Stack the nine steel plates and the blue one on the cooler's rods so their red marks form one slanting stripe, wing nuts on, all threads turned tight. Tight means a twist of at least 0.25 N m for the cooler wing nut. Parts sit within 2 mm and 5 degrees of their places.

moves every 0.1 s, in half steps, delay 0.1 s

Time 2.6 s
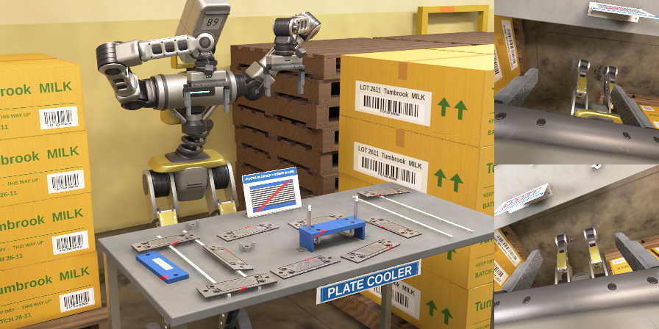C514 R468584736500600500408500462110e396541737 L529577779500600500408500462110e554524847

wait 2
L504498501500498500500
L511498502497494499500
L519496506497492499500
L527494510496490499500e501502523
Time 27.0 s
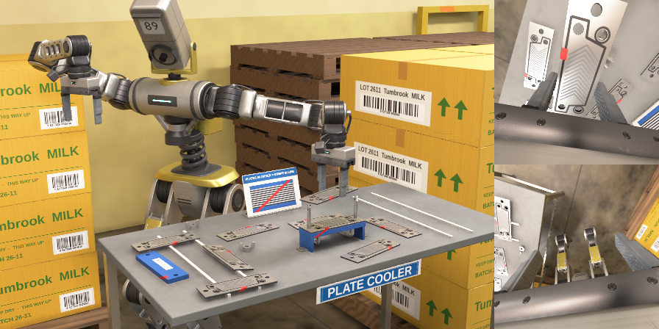C514 R378584712500600500414500552110e336541769 L556627661500600500437500577057e557587732

L517516524500536500500
L510524516500518500500
L505516509
L501504504500502500500
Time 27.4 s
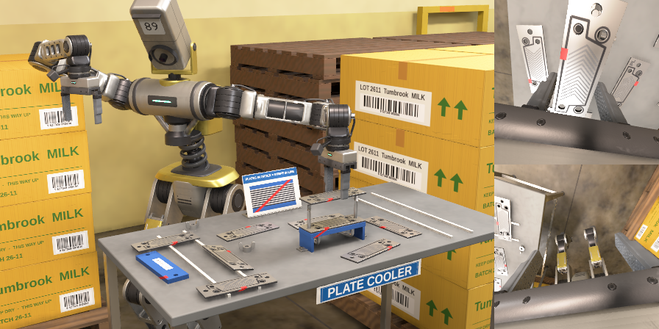C514 R378584712500600500414500552110e336541769 L558630665500600500451500587057e558587736

L500500500
hold
hold
L500504500
L500508500
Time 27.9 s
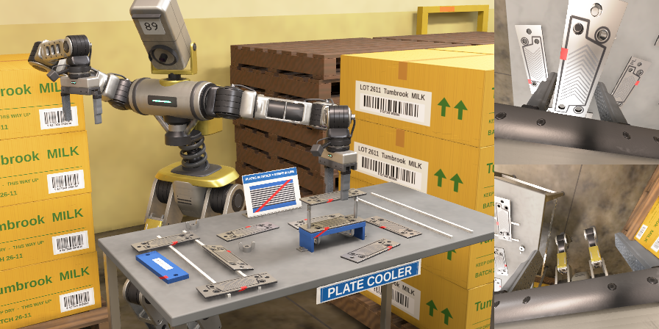C514 R378584712500600500414500552110e336541769 L558630665500600500452500588057e558587737

L500512500
L500514500
L500518500
L500520500
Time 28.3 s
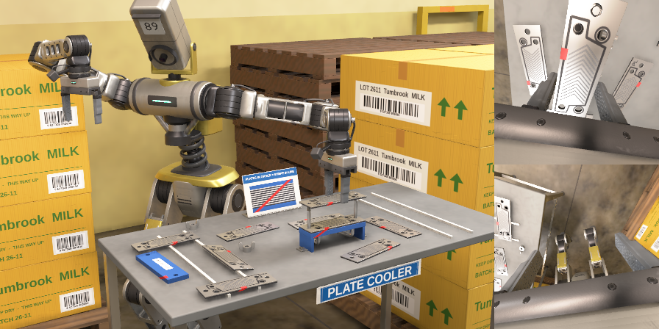C514 R378584712500600500414500552110e336541769 L558633665500600500452500588057e558588737

L500520500
L500522500
L500536500
L500550500e499510503
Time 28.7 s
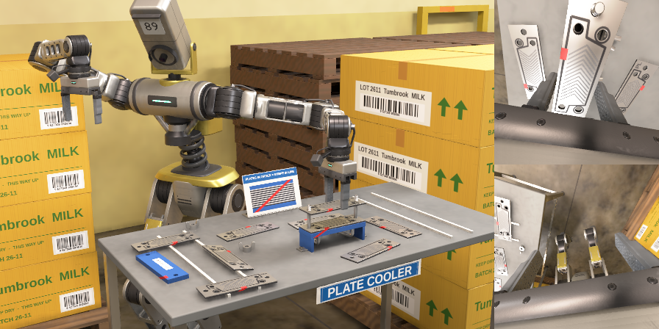C514 R378584712500600500414500552110e336541769 L558639665500600500452500587057e558588737

L500546500e498512501
L500534500
L500520500
L500510500500500500517
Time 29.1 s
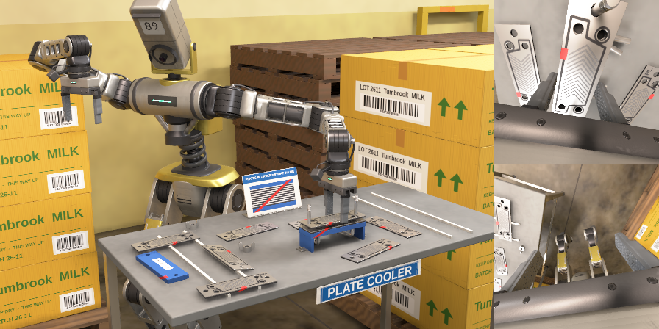C514 R378584712500600500414500552110e336541769 L558648665500600500452500588057e558589737

hold
hold
hold
hold
hold
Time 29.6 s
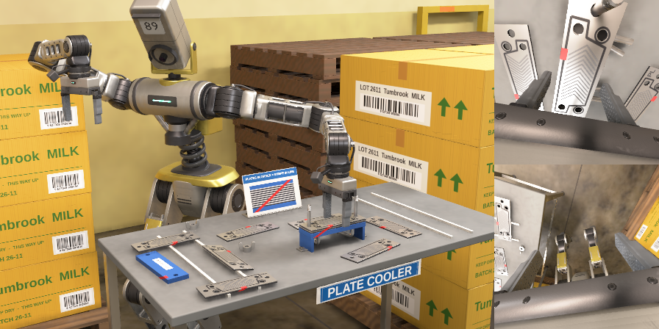C514 R378584712500600500414500552110e336541769 L558648665500600500452500587074e558589737

L496470501
L491440503
L467434514500498500500
L440448527500496500500e501506516
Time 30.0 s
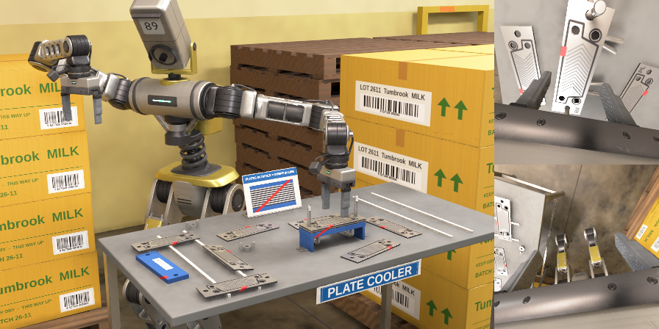C514 R378584712500600500414500552110e336541769 L555638667500600500451500587074e558588739

L421482536500494500500e501512521
L411512537500494500500e501510521
L407528538500494500500e499510515
L407534538501496502500
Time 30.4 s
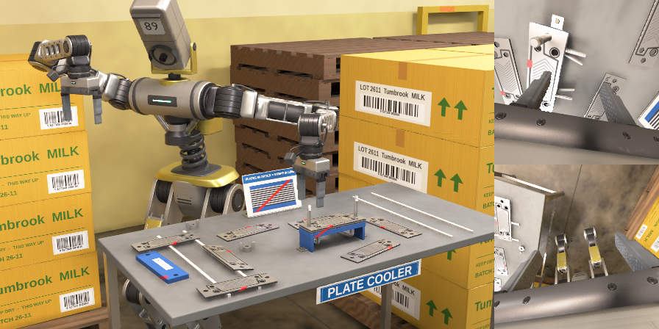C514 R378584712500600500414500552110e336541769 L536638674501600499447501585074e558591743

L408538540501496502500
L410538539501496502500e499500492
L409538538501496502500e498502482
L413540536501496502500e497498472
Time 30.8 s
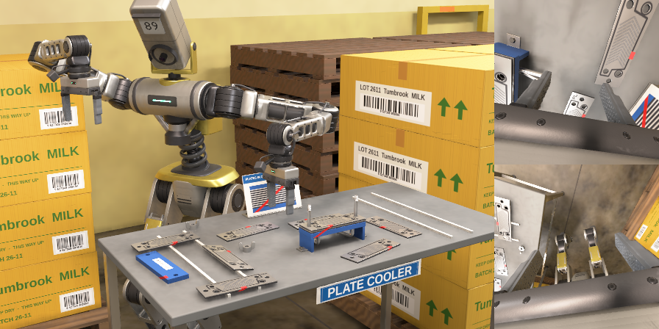C514 R378584712500600500414500552110e336541769 L516647683500600500445500583074e558591742

L423536533501496502500e497492467
L436532528e493494462
L454528520500498500500e495490466
L472526512e497486473
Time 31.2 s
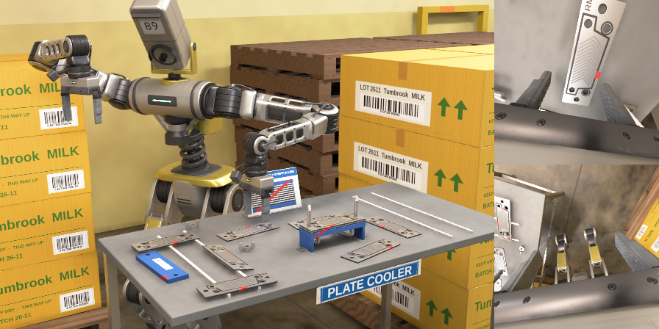C514 R378584712500600500414500552110e336541769 L502654689500600500443500582074e557589734

L489516506e497488484
hold
L500500500
hold
L500502500
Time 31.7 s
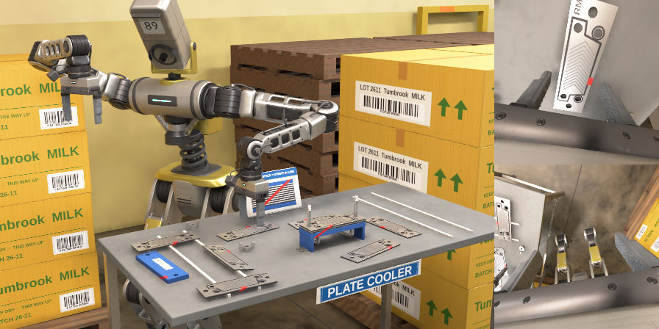C514 R378584712500600500414500552110e336541769 L500656690500600500443500582074e557587732

L500516500
L500528500e499482484
L501528497e497478480
L502522499e494486483
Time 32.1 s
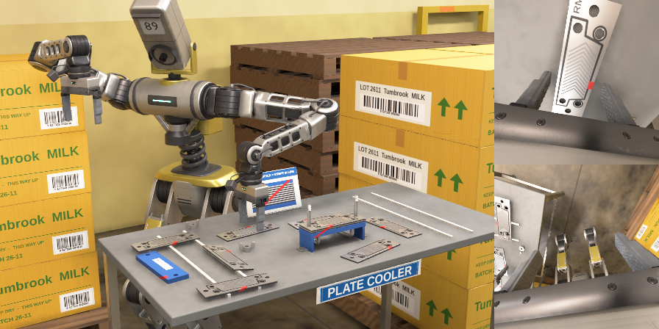C514 R378584712500600500414500552110e336541769 L500661690500600500443500582074e557584729

L500514500e499490492
L500508500e497492491
hold
hold
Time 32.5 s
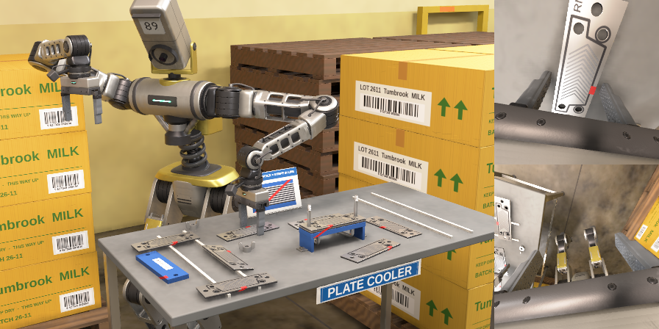C514 R378584712500600500414500552110e336541769 L500663690500600500443500582074e556582727

L500500500
L500500500500500500465
hold
hold
hold
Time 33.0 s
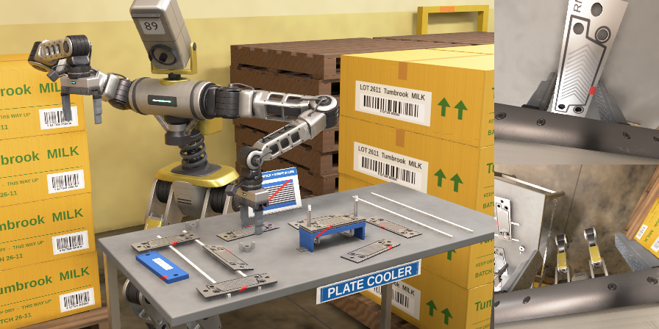C514 R378584712500600500414500552110e336541769 L500663690500600500443500582057e556582727

L500496500
L500490500
L500478500
L500464500
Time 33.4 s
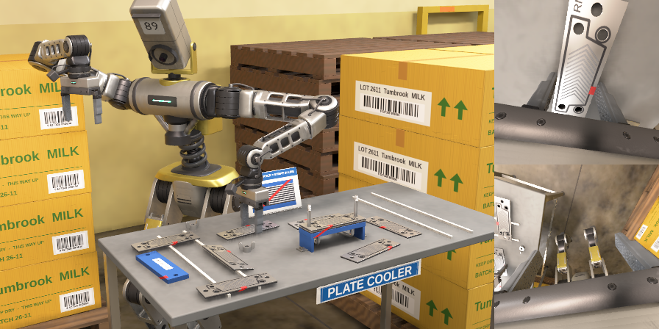C514 R378584712500600500414500552110e336541769 L500661690500600500443500582057e557583728

L498456501
L498458501
L500470500
hold
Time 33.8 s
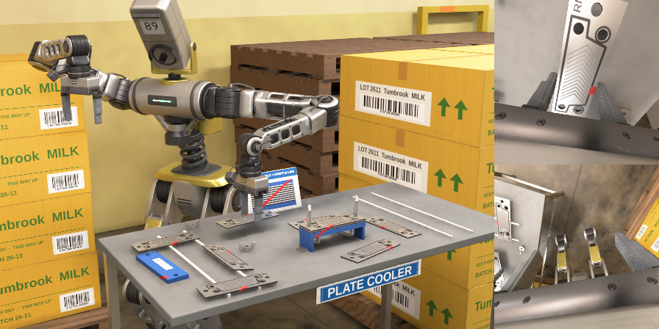C514 R378584712500600500414500552110e336541769 L500652690500600500443500582057e557583731

L500498500
hold
hold
L502464499
L504430499500496500500e505514520
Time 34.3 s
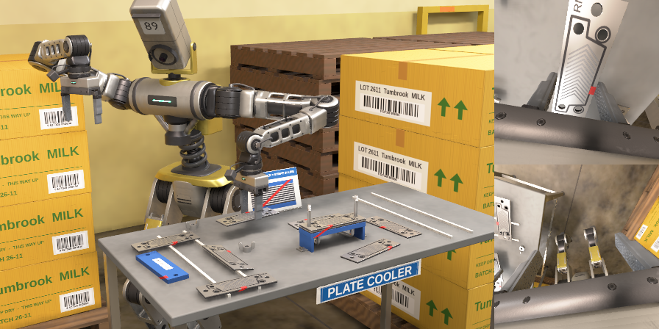C514 R378584712500600500414500552110e336541769 L500649689500600500443500582057e557583732

L506420498500478500500
L511426494500458500500
L518440490500444500500
L523456488500436500500
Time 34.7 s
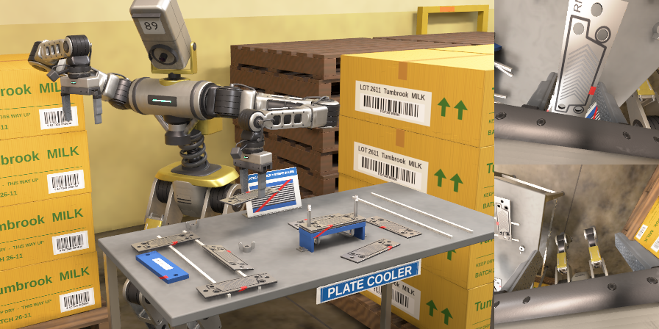C514 R378584712500600500414500552110e336541769 L503633688500600500422500563057e558585734

L527468486500432500500e501506508
L530478483500432500500e501510508
L533484480500432500500e500506506
L538488481500432500500e501494510
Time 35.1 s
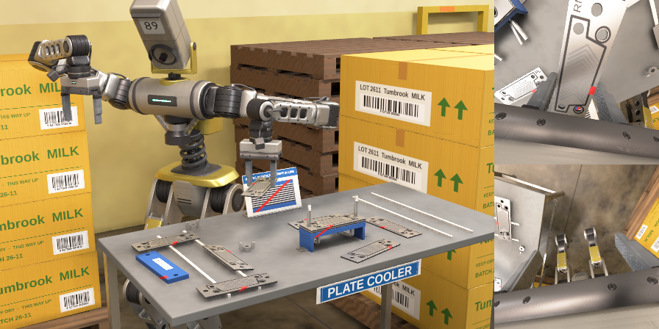C514 R378584712500600500414500552110e336541769 L509627685500600500401500515057e558586736

L540492480500432500500e505482515
L540494480500432500500e505486513
L541494477500432500500e503500509
L543496477500432500500e499506503
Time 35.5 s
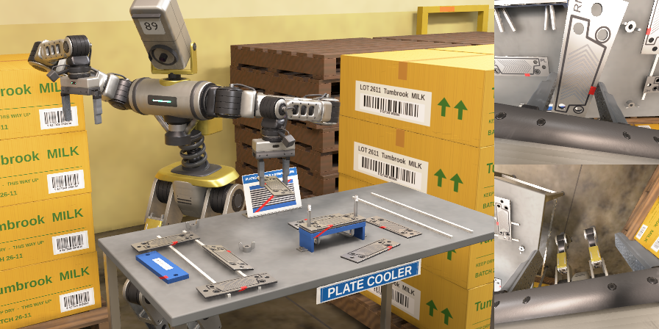C514 R378584712500600500414500552110e336541769 L518626680500600500407500464057e559584739

L543498477499432498500
L541498477499432498500
L543498479500432500500
L543498477500432500500
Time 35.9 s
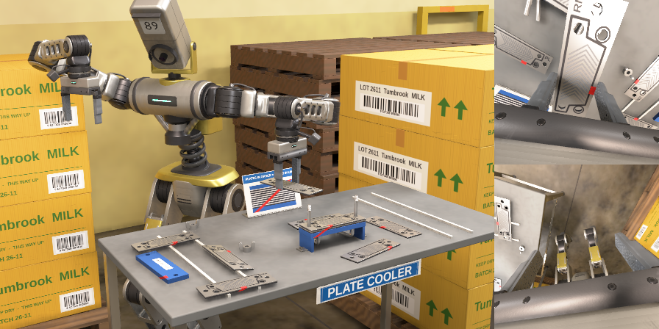C514 R378584712500600500414500552110e336541769 L528625675500600500438500422057e559584739

L545500476499432498500e499506496
L545500476499432498500
L545502476498432501500
L545502476500432500500
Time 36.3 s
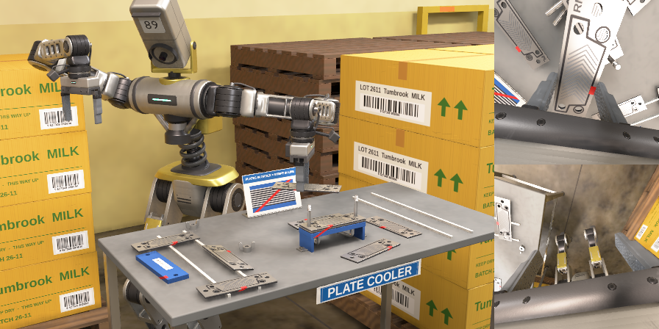C514 R378584712500600500414500552110e336541769 L538626670500600500486500401057e559584738

L547502476500432500500
L548504475499434498500e499502490
L547504476499442498500
L541506477500452500500
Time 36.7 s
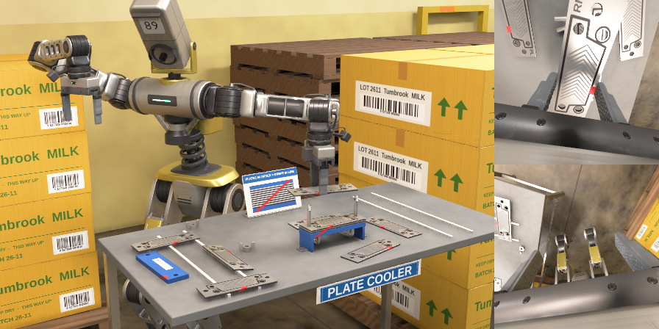C514 R378584712500600500414500552110e336541769 L548626665500600500534500406057e558584735

L529516486499468498500
L518524492499484498500
L509516495
hold
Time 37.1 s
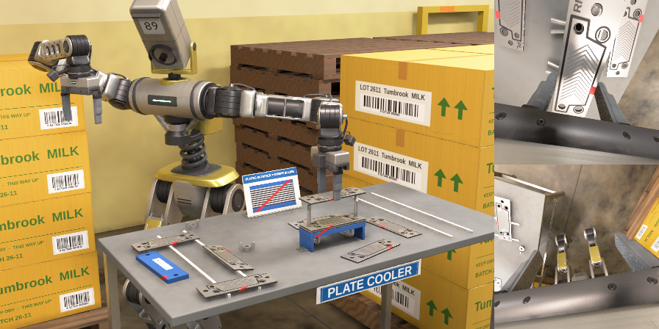C514 R378584712500600500414500552110e336541769 L553630662500600500549500413057e558583734

hold
hold
L498504501
L498508501
L501512502
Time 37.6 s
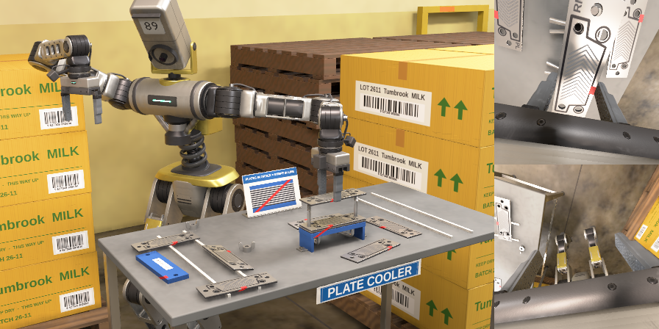C514 R378584712500600500414500552110e336541769 L553631662500600500549500413057e558583734

L501514502
L500518500
L500520500
L500520500
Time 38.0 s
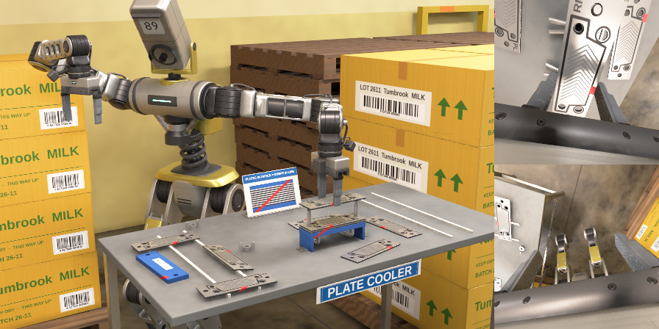C514 R378584712500600500414500552110e336541769 L553635663500600500549500413057e558583734

L500522500
L500536500
L500548500e499508496
L500540500
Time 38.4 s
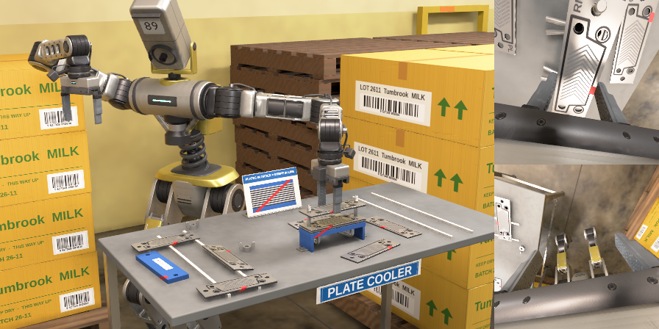C514 R378584712500600500414500552110e336541769 L553642663500600500549500413057e558584734

L500526500
L500514500
L500508500500500500517
L500504500
